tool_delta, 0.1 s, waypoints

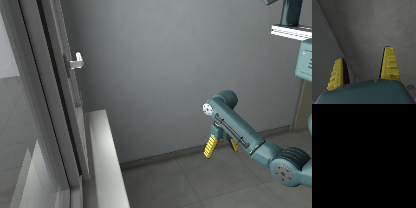R 226 625 810, 0 100 0, 95 0 30, 92. Base. Camera 1616, -2 43 90, 100 6 0

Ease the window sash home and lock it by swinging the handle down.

R501501500500500500500 B533500500
